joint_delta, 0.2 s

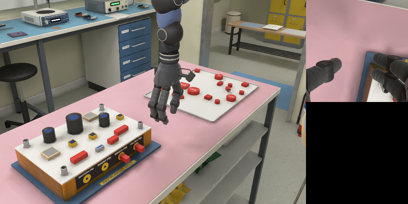R joints 93 32 -117 119 -65 -9 81, 600 -112 123, -1 2 -100, -6 100 2, 52, tips 0 -38 177, 15 37 178, -15 37 178. Torso joints 902. Base. Camera 108 608 616, 54 -70 -46, -79 -61 0

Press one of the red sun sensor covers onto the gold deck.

R515563484506503504456501t500500500i500500500m500500500 T499 B500500500
